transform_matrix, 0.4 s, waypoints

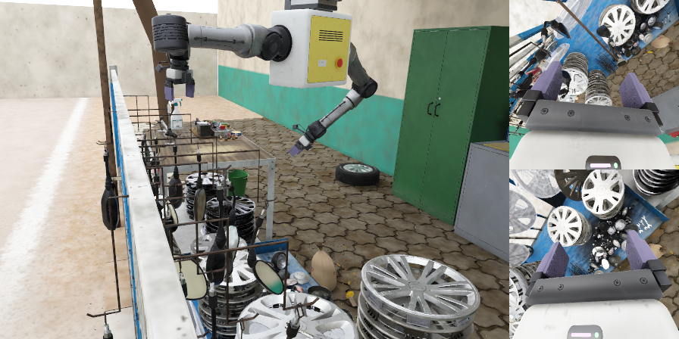R 307 -324 1046, 55 37 -75, 40 -90 -15, 94. L 328 399 1396, 8 -2 -100, 11 -99 3, 94. Base. Camera -969 1304 1584, 66 -69 -30, -71 -70 2
right matrix: 0.735 0.403 0.545 0.307 0.221 -0.903 0.369 -0.324 0.641 -0.150 -0.753 1.046; gripper: 0.094
left matrix: 0.990 0.114 0.080 0.328 0.116 -0.993 -0.019 0.399 0.078 0.028 -0.997 1.396; gripper: 0.094
base: 0.000 0.000 0.000

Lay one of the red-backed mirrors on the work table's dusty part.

right matrix: 0.735 0.403 0.545 0.307 0.222 -0.903 0.368 -0.325 0.641 -0.150 -0.753 1.046
left matrix: 0.990 0.114 0.079 0.328 0.115 -0.993 -0.018 0.398 0.076 0.027 -0.997 1.395
base: -0.036 0.017 0.229
